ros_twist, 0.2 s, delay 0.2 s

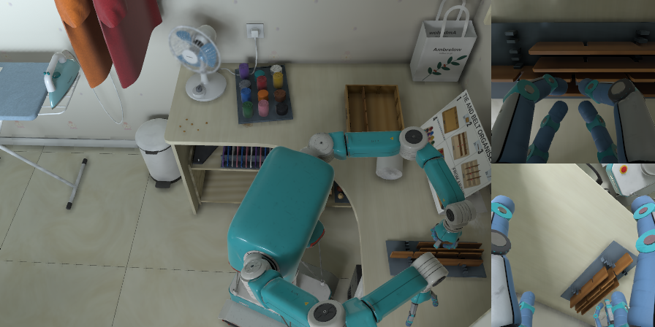R 480 -144 294, 0 0 -100, -21 98 0, 126, tips 0 -73 123, 72 0 123, 0 72 123, -72 0 123. L 553 177 119, 0 0 -100, 39 92 0, 20, tips 0 16 123, 17 0 123, 0 -17 123, -17 0 123. Base. Camera 318 -709 1621, -30 50 -81, 90 43 -7

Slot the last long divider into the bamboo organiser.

right_twist: {linear: {x: 0.000, y: 0.000, z: 0.000}, angular: {x: 0.00, y: 0.00, z: 0.00}}
right_gripper: {position: 0.126}
right_thumb: {thumb_x: 0.000, thumb_y: 0.000, thumb_z: 0.000}
right_index: {index_x: 0.000, index_y: 0.000, index_z: 0.000}
right_middle: {middle_x: 0.000, middle_y: 0.000, middle_z: 0.000}
right_ring: {ring_x: 0.000, ring_y: 0.000, ring_z: 0.000}
left_twist: {linear: {x: -0.005, y: 0.013, z: -0.024}, angular: {x: 0.00, y: 0.00, z: 0.00}}
left_gripper: {position: 0.021}
left_thumb: {thumb_x: 0.000, thumb_y: 0.000, thumb_z: 0.000}
left_index: {index_x: 0.000, index_y: 0.000, index_z: 0.000}
left_middle: {middle_x: 0.000, middle_y: 0.000, middle_z: 0.000}
left_ring: {ring_x: 0.000, ring_y: 0.000, ring_z: 0.000}
cmd_vel: {linear: {x: 0.000, y: 0.000}, angular: {z: 0.00}}
